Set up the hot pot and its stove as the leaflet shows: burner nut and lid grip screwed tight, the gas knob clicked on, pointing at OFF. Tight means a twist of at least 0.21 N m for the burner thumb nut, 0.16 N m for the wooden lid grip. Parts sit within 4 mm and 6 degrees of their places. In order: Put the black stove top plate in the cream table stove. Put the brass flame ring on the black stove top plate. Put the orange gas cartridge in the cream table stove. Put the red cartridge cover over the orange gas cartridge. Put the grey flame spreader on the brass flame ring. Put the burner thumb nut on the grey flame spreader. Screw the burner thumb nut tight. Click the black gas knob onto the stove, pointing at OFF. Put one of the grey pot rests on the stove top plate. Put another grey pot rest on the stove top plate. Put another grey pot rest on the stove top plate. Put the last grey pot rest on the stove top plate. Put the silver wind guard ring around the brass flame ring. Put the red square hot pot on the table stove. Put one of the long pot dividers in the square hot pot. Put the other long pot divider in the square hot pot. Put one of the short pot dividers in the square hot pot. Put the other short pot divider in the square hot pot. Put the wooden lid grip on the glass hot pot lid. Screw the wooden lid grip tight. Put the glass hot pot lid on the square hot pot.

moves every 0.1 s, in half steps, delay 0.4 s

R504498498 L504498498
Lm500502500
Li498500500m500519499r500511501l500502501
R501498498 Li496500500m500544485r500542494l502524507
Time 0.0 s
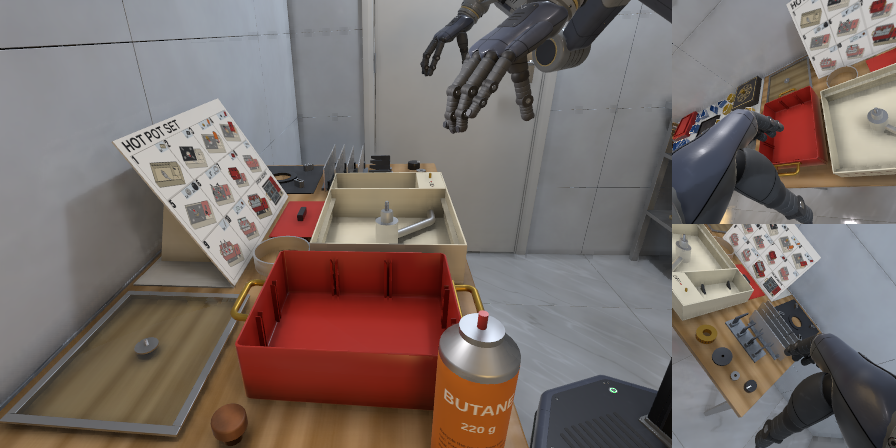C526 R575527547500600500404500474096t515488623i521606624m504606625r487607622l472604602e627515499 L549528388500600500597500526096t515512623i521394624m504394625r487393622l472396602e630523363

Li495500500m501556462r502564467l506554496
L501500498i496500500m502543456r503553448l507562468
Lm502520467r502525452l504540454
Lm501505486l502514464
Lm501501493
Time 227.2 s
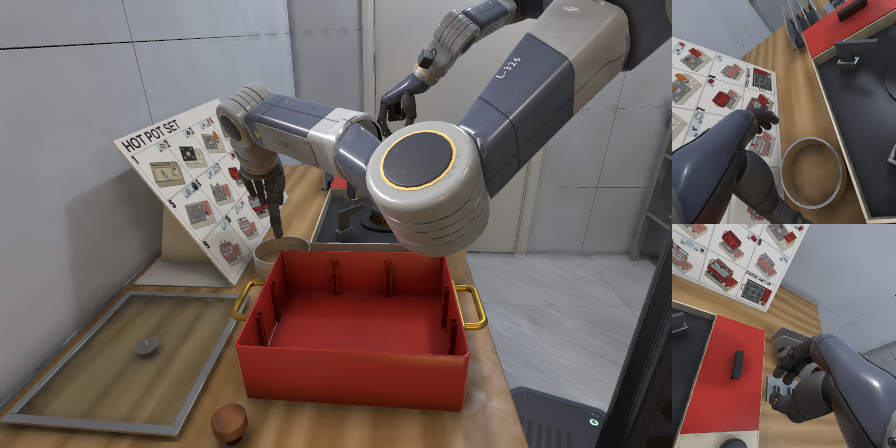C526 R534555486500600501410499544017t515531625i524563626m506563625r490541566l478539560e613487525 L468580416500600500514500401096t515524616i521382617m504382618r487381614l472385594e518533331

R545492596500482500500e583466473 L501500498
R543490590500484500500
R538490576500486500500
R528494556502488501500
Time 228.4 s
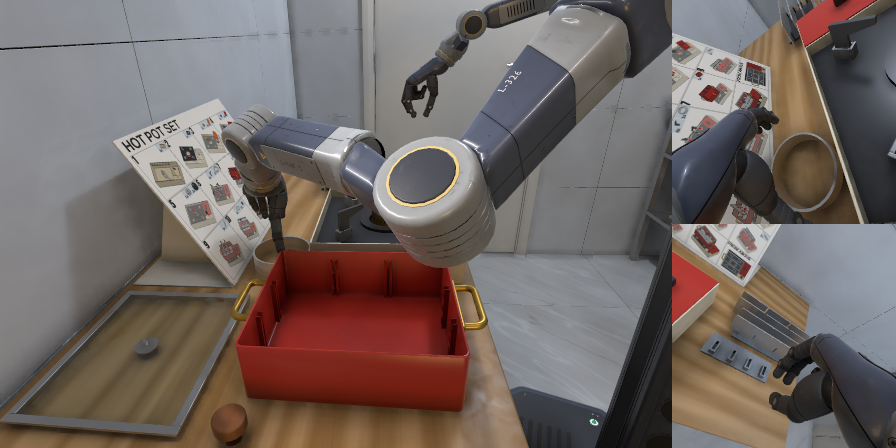C526 R552551525500600500402500521017t515531625i524563626m506563625r490541566l478539560e653478517 L468582416500600500514500401096t515524616i521382617m504382618r487381614l472385594e519535331

hold
R501498496
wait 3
L501518498
L500536500
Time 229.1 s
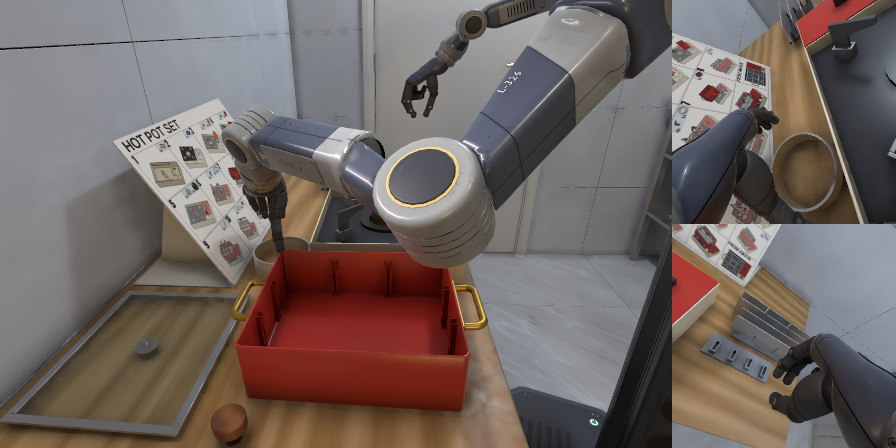C526 R552551524500600500402500521017t515531625i524563626m506563625r490541566l478539560e653478517 L468582416500600500514500401096t515524616i521382617m504382618r487381614l472385594e519535331

L500542500
L500542497
L501536498
L501524498
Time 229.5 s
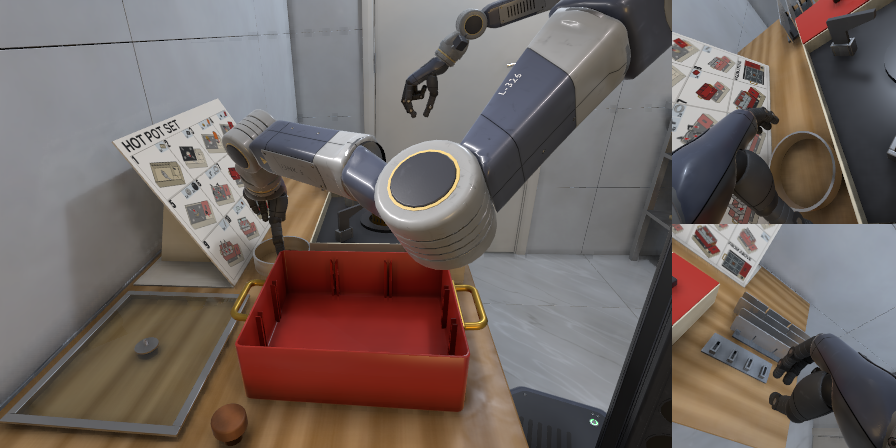C526 R552551524500600500402500521017t515531625i524563626m506563625r490541566l478539560e653478517 L467588416500600500514500401096t515524616i521382617m504382618r487381614l472385594e520537332

L501512498
hold
hold
Lt500499502i500503503m500505503r500503503l500504503
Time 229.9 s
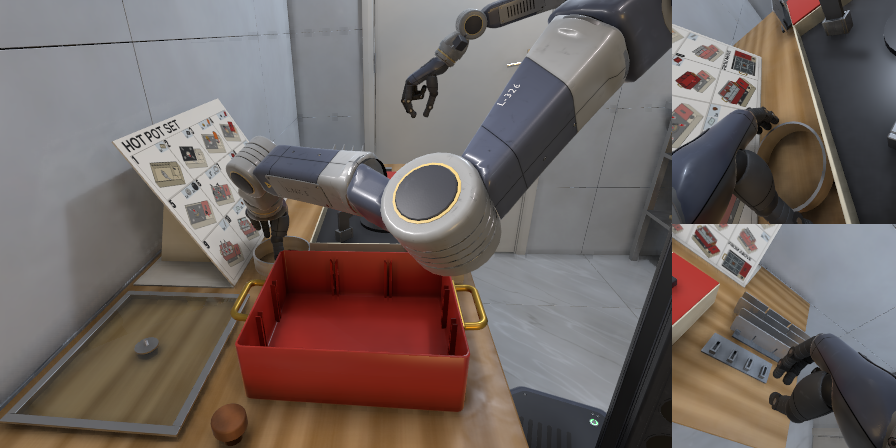C526 R552551524500600500402500521017t515531625i524563626m506563625r490541566l478539560e653478517 L467594416500600500514500401096t515524616i521382617m504382618r487381614l472385594e521540334

Lt500496503i500504503r500504503l500505504
Li500505504m500505504r500505503l500505504
Lt500496502i500507504m500505503r500506503l500505504
Lt500497501i500507504m500505503r500505503l500505503
Lt500498501i500508504m500506503r500504503l500504503
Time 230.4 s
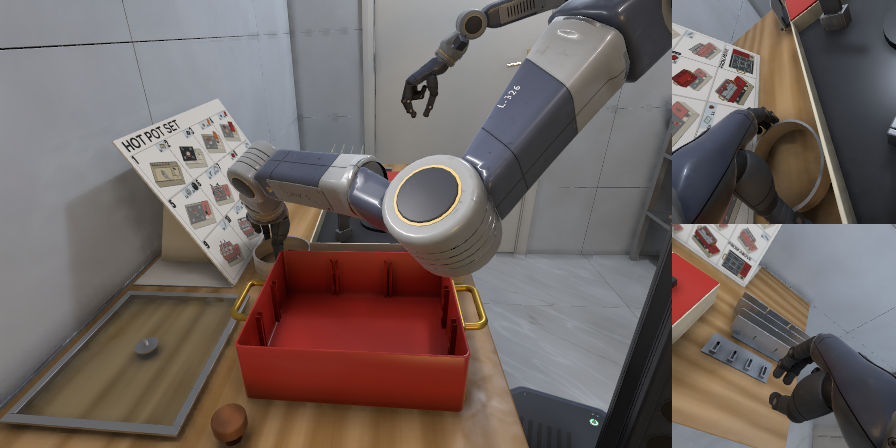C526 R552551524500600500402500521017t515531625i524563626m506563625r490541566l478539560e653478517 L467595416500600500514500401096t515524617i521383618m504384620r487382615l472387596e521540334

Lt500498501i500502501m500505502r500504503l500505503
L502500497t500503498m500505501r500505502l500503502
Lm500505501r500506501l500503502
Lm500506500r500506500
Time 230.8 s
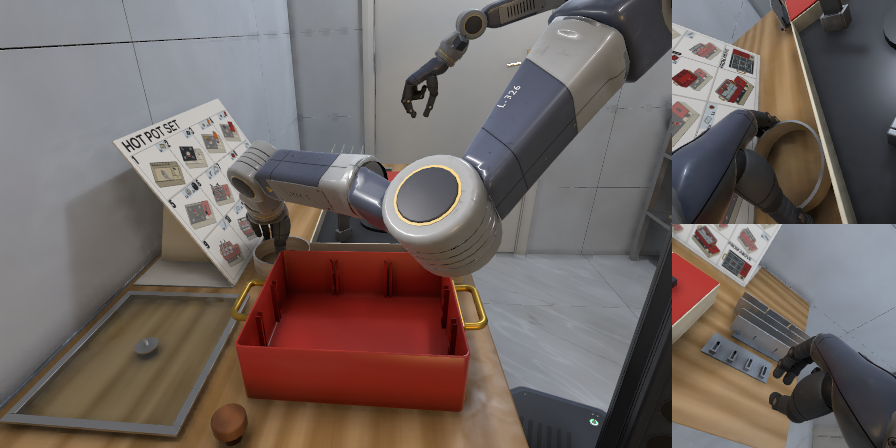C526 R552551524500600500402500521017t515531625i524563626m506563625r490541566l478539560e653478517 L467595416500600500514500401096t515519619i521389622m504390624r487389619l472393601e521540334

Lm500505500r500505500l500501501
Lm500505500r500505500l500502501
Lm500505500r500506500l500503502
Lm500501500r500505500
